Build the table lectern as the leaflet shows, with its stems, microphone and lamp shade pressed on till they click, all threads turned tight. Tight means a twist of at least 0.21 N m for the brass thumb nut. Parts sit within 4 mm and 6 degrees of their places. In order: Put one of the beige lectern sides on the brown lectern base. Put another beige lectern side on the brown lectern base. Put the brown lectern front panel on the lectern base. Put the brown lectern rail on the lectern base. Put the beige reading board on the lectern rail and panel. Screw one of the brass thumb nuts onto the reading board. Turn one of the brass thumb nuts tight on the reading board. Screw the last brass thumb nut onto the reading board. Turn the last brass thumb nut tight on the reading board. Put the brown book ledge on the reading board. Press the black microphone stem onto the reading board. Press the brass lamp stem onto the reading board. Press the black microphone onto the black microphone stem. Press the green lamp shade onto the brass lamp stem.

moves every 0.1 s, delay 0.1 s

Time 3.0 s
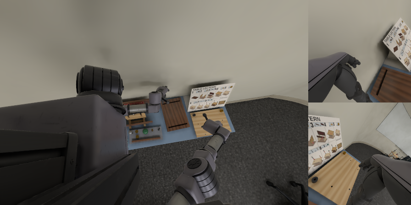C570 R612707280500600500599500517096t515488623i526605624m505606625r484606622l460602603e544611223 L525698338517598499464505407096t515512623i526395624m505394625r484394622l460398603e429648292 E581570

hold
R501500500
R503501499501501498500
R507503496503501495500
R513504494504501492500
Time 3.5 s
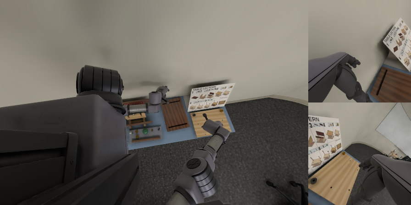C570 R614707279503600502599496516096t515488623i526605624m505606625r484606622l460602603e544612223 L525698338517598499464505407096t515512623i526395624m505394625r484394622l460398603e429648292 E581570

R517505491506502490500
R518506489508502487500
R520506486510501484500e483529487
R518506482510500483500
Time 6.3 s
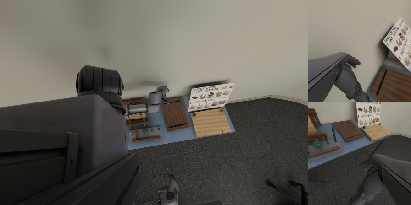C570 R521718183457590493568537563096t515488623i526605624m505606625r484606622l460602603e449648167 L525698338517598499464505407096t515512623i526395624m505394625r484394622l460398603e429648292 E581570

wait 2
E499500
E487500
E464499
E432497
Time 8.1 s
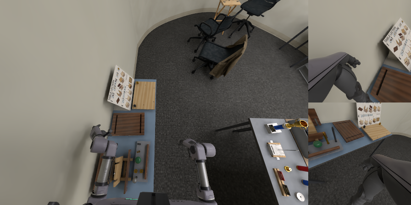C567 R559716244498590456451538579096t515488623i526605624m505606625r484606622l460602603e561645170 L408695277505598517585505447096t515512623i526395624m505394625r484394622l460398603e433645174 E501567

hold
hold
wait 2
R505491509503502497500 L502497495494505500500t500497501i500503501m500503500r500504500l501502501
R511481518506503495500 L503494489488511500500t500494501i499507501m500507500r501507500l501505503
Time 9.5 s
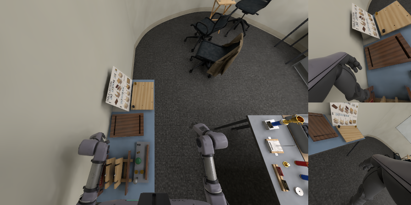C566 R575688274516597484470520593096t515488623i526605624m505606625r484606622l460602603e570648181 L412694256503593464540466415057t515489625i524418626m505417625r486417622l464416610e423643171 E500567

R523460539515506493500 L508509475486530490500t500493500i500505500m500505500r500505500l501504500
R523459540516507493500 L509511474487531489500t500498500i500504500m500504500r500503500l501504500
R520463535515506495500 L507511474489530488500i500502500m500501500l501503500
R520467531514505495500 L509513472490530487500t500494499i500506499m500503500
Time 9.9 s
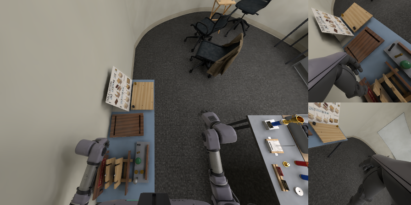C566 R585670292525597504481501598096t515488623i526605624m505606625r484606622l460602603e578648190 L415698244493583445495445417039t515480625i523426626m505426625r487426622l466424610e416640170 E500567

R516473526511504496500 L508515473492530485500t500499500i500501500m500501500l500501500
R512479520509503497500 L508516473494530484500t500499500i500499500
R506489511 L508517473496529483500
R502497503 L508519471498529481500
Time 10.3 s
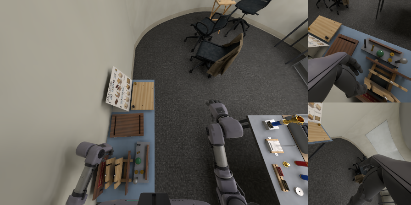C566 R593657304531593520487484598096t515488623i526605624m505606625r484606622l460602603e585647198 L419705230483579441444443441035t515478624i523429626m505428625r487427622l466427610e410636167 E500567

R500500500 L507520472500528480500
L507521471501527479500
R500500500 L507523472503526479500
L505524472505525478500
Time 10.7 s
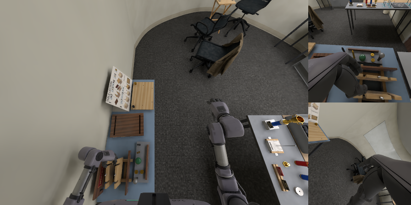C566 R593657305531593520487484598096t515488623i526605624m505606625r484606622l460602603e585647198 L422714219484584448411465472036t515478624i523428626m505428625r487427622l466426610e408634166 E500567

L505524473506522479500
L505523477507519481500
L504520482506514484500
L503516487505510488500
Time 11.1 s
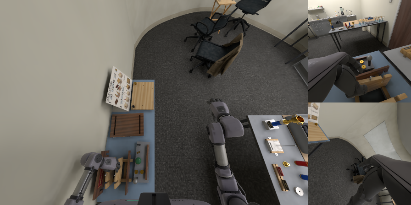C566 R593657305531593520487484598096t515488623i526605624m505606625r484606622l460602603e585647198 L425724208495591459400495500036t515478624i523428626m505428625r487427622l466426610e409634166 E500567

L501509493503505494500
L501503498501502498500
L500500500
hold
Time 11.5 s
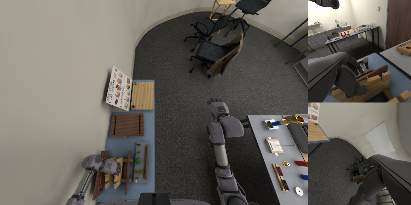C566 R593657305531593520487484598096t515488623i526605624m505606625r484606622l460602603e585647198 L425727206500593463400503507036t515478624i523428626m505428625r487427622l466426610e410635166 E500567

L500502499
L500511498
L500520497
L501523497
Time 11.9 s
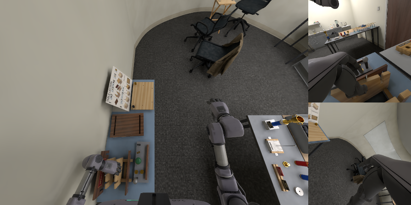C566 R593657305531593520487484598096t515488623i526605624m505606625r484606622l460602603e585647198 L425730205500593463400503507036t515478624i523428626m505428625r487427622l466426610e411636167 E500567

L500521497500501500500
L500517497
L500514497
L501511498
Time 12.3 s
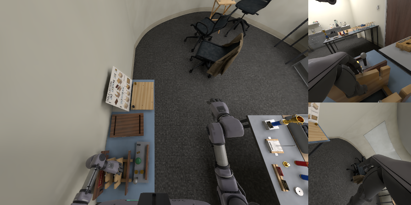C566 R593657305532593520487484598096t515488623i526605624m505606625r484606622l460602603e585647198 L426739204500593462400503507036t515478624i523428626m505428625r487427622l466426610e415640171 E500567

L501508499
L500504499
hold
hold
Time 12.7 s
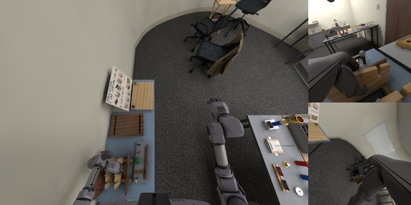C566 R593657305531593520487484598096t515488623i526605624m505606625r484606622l460602603e585647198 L426742203500593463400503507036t515478624i523428626m505428625r487427622l466426610e417642173 E500567

L500500500t500496500i500504500m500504500r500504500l501503500
Lt500495500i499506500m500505500r500505500l501504500
Lt500495500m500505500r500505500l501504500
Lt500495500i499506500m500505500r500505500l501505500
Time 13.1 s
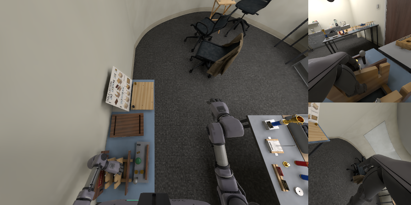C566 R593657305531593520487484598096t515488623i526605624m505606625r484606622l460602603e585647198 L426742203500593463400503507028t515475624i522432626m505432625r487431622l467429610e417642173 E500567

Lt500496500i499506500m500505500r500505500l501505500
Lt500496500i499506500m500505500r500505500l501505500
Lt500496500i499506500m500505500r500505500l501506500
Lt500496500i499506500m500505500r500505500l501506500
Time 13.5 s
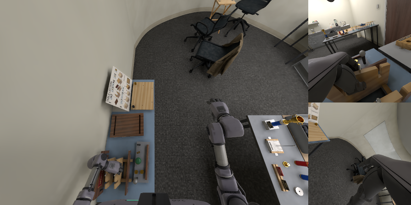C566 R593657305531593520487484598096t515488623i526605624m505606625r484606622l460602603e585647198 L426742203500593463400503507017t515470625i522439626m505438625r488437622l468435610e417642173 E500567

Lt500495500i499506500m500505500r500505500l501506500
Lt500495500i499507500m500505500r500505500l501506500
Lt499500500i500502499m500505500r500505500l501506500
Lm500506500r500505500l501506500
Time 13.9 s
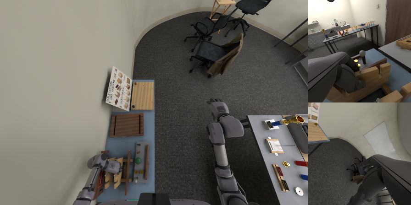C566 R593657305531593520487484598096t515488623i526605624m505606625r484606622l460602603e585647198 L426742203500593463400503507009t515468625i521443627m505444626r488443622l470443610e417642173 E500567

Lt501487497i499509497m500502499r501507500l501507500
L500501500t504468487i498518493m500505496r501507500
Lt507453474i498526488m500509493r501509497
Lt507451470i498528486m500512493r501510495l500504499
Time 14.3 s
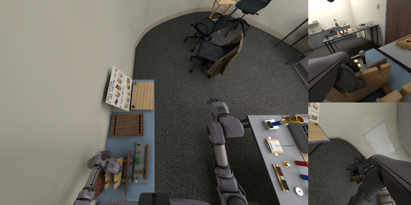C566 R593657305531593520487484598096t515488623i526605624m505606625r484606622l460602603e585647198 L426742203500593463400503508007t515467625i521445626m505445625r489447623l471449610e417642173 E500567

L500498500i498529485r501511495l500504498
L499495500r501510495
L499491500l500504499
L499487500l500503499
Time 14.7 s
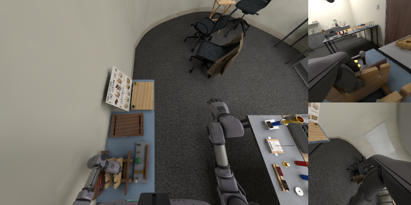C566 R593657305531593520487484598096t515488623i526605624m505606625r484606622l460602603e585647198 L426740203500593463400503508006t515466625i521445626m505446625r489447623l471449609e416641172 E500567

L499484500
L499483501l500504499
L500481501
L501482500t508453471l499502499
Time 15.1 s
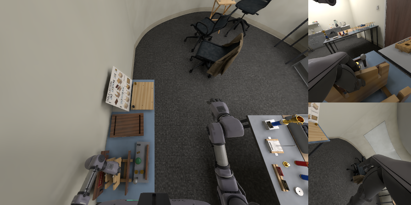C566 R593657305531593520487484598096t515488623i526605624m505606625r484606622l460602603e585647198 L426733203500593463400503508006t515465624i521445626m505446625r489448622l471451609e413637168 E500567

L500486499499500500500l499502499
L500493500l499502499
Li497531484l499501500
Ll499501500
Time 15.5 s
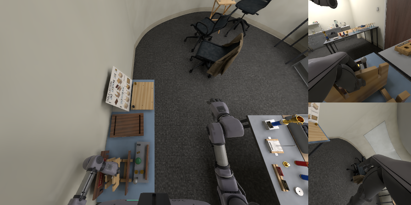C566 R593657305531593520487484598096t515488623i526605624m505606625r484606622l460602603e585647198 L426730203500593462400503508006t516465624i521444627m505446625r489449622l472451609e411635166 E500567

Lm500511495l499501500
Ll499501500
L500498501t506453471l499502499
L502487507501500501500m500511494l499502499
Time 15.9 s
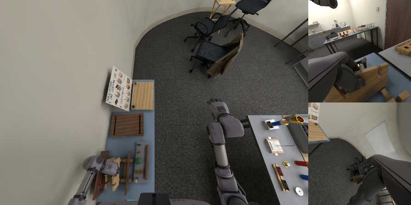C566 R593657305531593520487484598096t515488623i526605624m505606625r484606622l460602603e585647198 L426729203500593462400503508006t516465624i521444627m505446625r489449622l472451609e411635166 E500567

L503475514502499503500l499502499
L505464522502498505500l498500500
L508457527501497506500l498500500
L509453533499493508500l498500500
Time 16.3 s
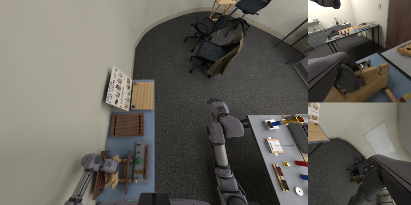C566 R593657305531593520487484598096t515488623i526605624m505606625r484606622l460602603e585647198 L427718210495593464400497506005t516465624i521444627m505446625r489449622l471451609e408632164 E500567

L508450538498488511500l498501500
L504456540496482514500l498501500
L500465539494477516500l498501500
L496475537493472517500l498501500
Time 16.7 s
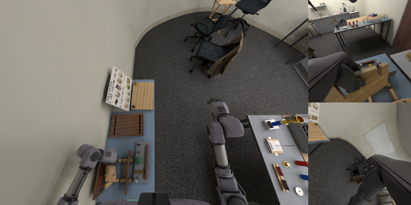C566 R593657305531593520487484598096t515488623i526605624m505606625r484606622l460602603e585647198 L429697228486589457405476482005t516465624i521444627m505446625r489449622l471450609e403633169 E500567

L493484533494469517500l498501500
L492493528494469515500l498501500
L491497526494469514500l498501500
L490501525495468514500r501509495l498501500
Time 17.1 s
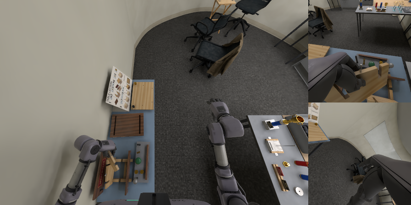C566 R593657305532593520487484598096t515488623i526605624m505606625r484606622l460602603e585647198 L427692239489582444425456450006t516465624i521444627m505446625r489449622l471450609e404636175 E500567

L491504524497467513500l498502500
L491506524498467512500l498502499
L490508524499468511500l498502499
L490510525501467511500l498501500
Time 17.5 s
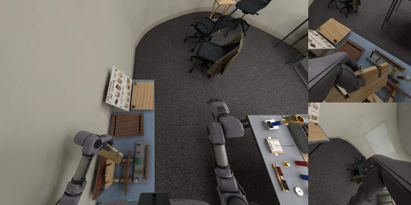C566 R593657305531593520487484598096t515488623i526605624m505606625r484606622l460602603e585647198 L423694251505579438471442424006t516465624i521444627m505446625r489449622l471451609e408641181 E500567

L490512525504466511500l497500500
L489513526507467510500l497500500
L487515526510468509500l498501500
L485516527513469509500l497501500
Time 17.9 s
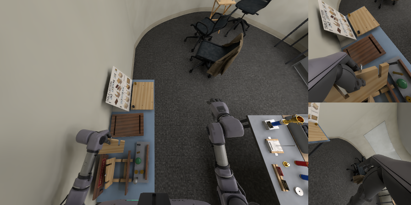C566 R593657305531593520487484598096t515488623i526605624m505606625r484606622l460602603e585647198 L418700262522585453519449416005t516465624i521444627m505446625r489449622l471450609e414644183 E500567

L484517527515470510500
L483517527516470510500l500502499
L483517526517471509500
L481518526518471508500
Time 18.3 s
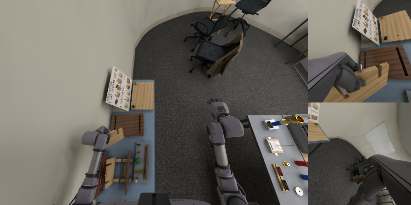C566 R593657305532593520487484598096t515488623i526605624m505606625r484606622l460602603e585647198 L412707274525595480556469424005t516465624i521444627m505446625r489449622l471451609e421646183 E500567

L482520525517471507500
L483522526516469506500
L485524527515469505500
L486524527513472504500
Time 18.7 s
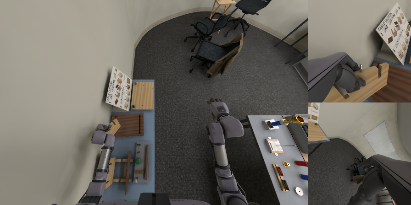C566 R593657305532593520487484598096t515488623i526605624m505606625r484606622l460602603e585647198 L404716286518598512587491451005t516465624i521444627m505446625r489449622l471451609e429650187 E500567

L486525527512474505500
L487525526511478507500
L490526524510483507500
L495522515506491505500
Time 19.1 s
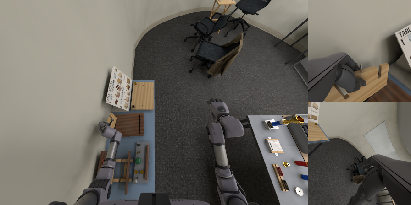C566 R593657305532593520487484598096t515488623i526605624m505606625r484606622l460602603e585647198 L398727298502594533599504484005t516465624i521444627m505446625r489449622l471451609e435653202 E500567

L498517506503497502500
L500514501
L500509500t506453471i497531483l499500500
L500504500
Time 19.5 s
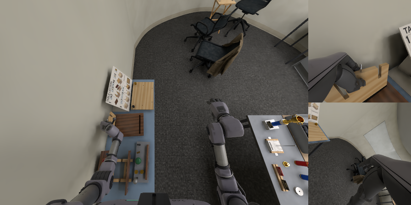C566 R593657305531593520487484598096t515488623i526605624m505606625r484606622l460602603e585647198 L397734301497593537599507490005t516465624i521444627m505446625r489449622l471451609e436653211 E500567

hold
hold
hold
L499505500500498500500
L499511500500498501500
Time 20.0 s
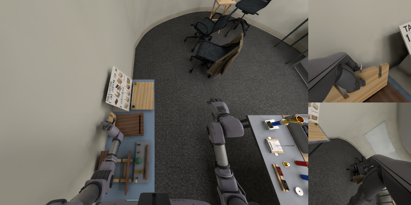C566 R593657305531593520487484598096t515488623i526605624m505606625r484606622l460602603e585647198 L397735301497593537599507490005t516465624i521445627m505446625r489449622l471450609e436653211 E500567

L500510501
L500506501
L499503503
L499502503
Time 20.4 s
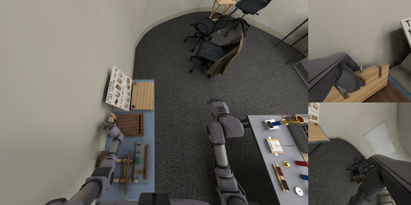C566 R593657305532593520487484598096t515488623i526605624m505606625r484606622l460602603e585647198 L396739302496593537599508491005t516465624i521445627m505446625r489449622l471450609e436652215 E500567

L500502501501500500500
L500504499t505453472m500510495
L500505497502500500500
L500505497503500500500
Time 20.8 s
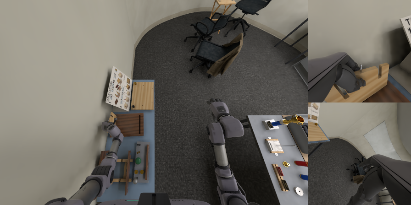C566 R593657305531593520487484598096t515488623i526605624m505606625r484606622l460602603e585647198 L396740302496592538599508492005t515465624i521445627m505446625r489449622l471450609e436652217 E500567

L500506495503500500500
L500506496502500500500
L500503498
hold
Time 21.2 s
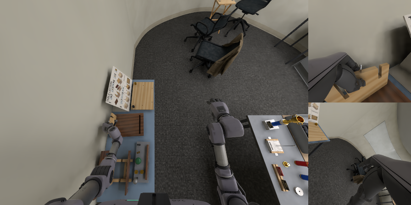C566 R593657305531593520487484598096t515488623i526605624m505606625r484606622l460602603e585647198 L396743301495591541599509492005t515465624i521445627m505446625r489449622l471450609e435652216 E500567

hold
Lt504463482i498524489m500507496r501507497
L501500499t501486496i499508497m500503499r500502499
Lt500501500i500499500m500499500r500499500l500499500
hold
L500500500i500499500m500499500r500499500l500498500
